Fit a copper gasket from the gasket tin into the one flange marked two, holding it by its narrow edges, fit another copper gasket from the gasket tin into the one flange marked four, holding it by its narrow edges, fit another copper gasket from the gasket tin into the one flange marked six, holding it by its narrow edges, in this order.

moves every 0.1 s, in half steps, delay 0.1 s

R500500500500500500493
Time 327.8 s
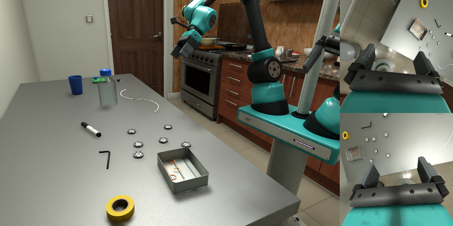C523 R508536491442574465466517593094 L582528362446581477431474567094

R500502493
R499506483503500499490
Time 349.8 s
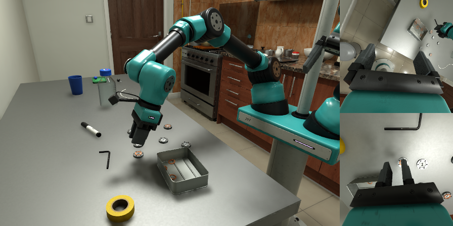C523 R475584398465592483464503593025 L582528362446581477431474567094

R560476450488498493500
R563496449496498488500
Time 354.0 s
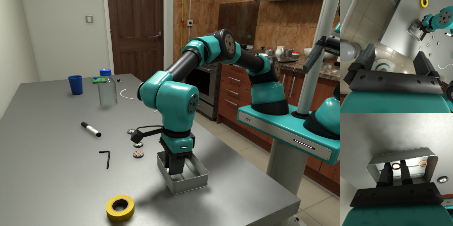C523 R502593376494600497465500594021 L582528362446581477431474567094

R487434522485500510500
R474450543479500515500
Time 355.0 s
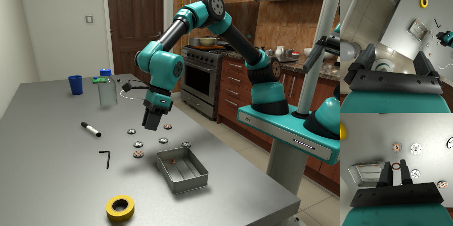C523 R481580412470592475463513592021 L582528362446581477431473567094

R445532591518500485500
R446542589521502480500
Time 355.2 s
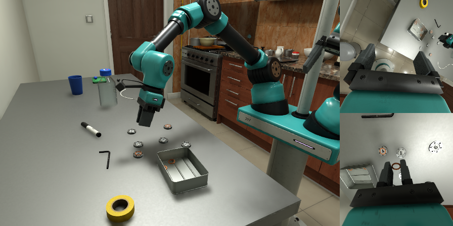C523 R475582422474595480464509593021 L582528362446581477431473567094

R450546587523502474500
R458542573521500473500
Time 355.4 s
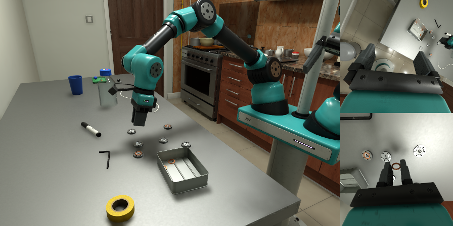C523 R470587432482598489465504594021 L582528362446581477431473567094

R467534555520500475500
R478524536514500480500
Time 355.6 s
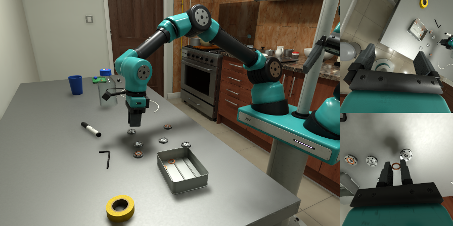C523 R466591439492600496465501594021 L582528362446581477431474567094

R490514517508500491500
hold
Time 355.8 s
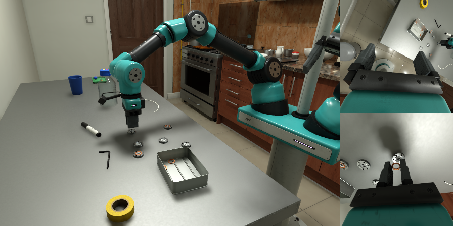C523 R464593442499600500465499594021 L582528362446581477431474567094

R500502500501500498500
hold
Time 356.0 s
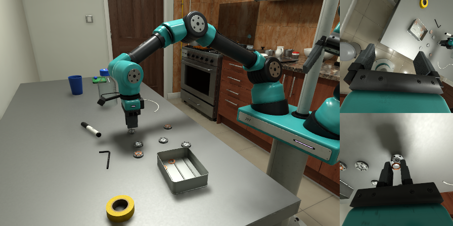C523 R463594442499600501465499594021 L582528362446581477431474567094

hold
R500500500
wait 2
R500506500
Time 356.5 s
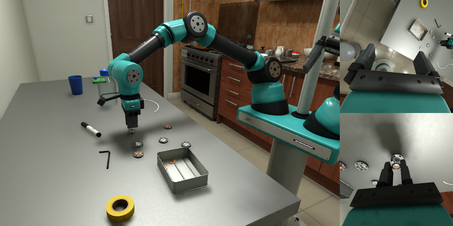C523 R463594442500600501465499594021 L582528362446581477431474567094

R499514502
R501518503
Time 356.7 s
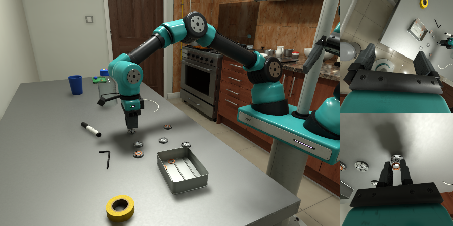C523 R463595442500600501465499594021 L582528362446581477431474567094

R501518503
R499516502
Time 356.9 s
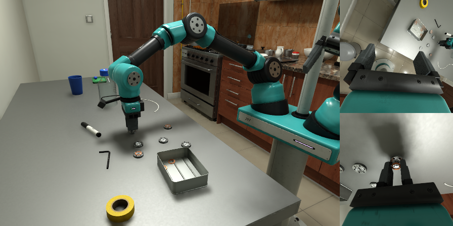C523 R463597443500600501465499594021 L582528362446581477431474567094

R500514500
R500508500
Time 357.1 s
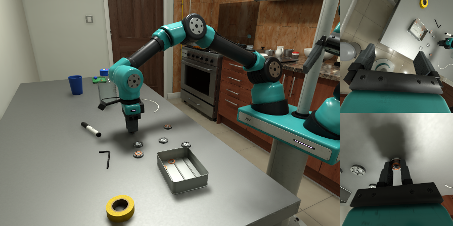C523 R463599443500600501465499594021 L582528362446581477431474567094

hold
hold
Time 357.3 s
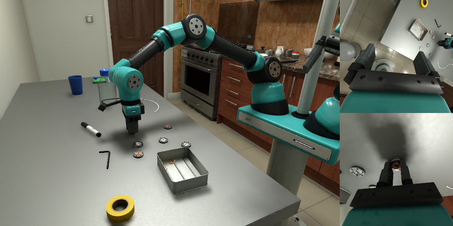C523 R463599443500600501465499594021 L582528362446581477431474567094

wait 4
R500502500500500500504
hold
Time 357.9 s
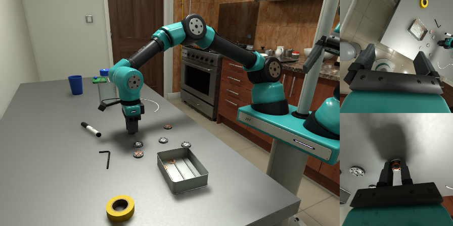C523 R463599443500600501465499594021 L582528362446581477431474567094

R500500500
hold
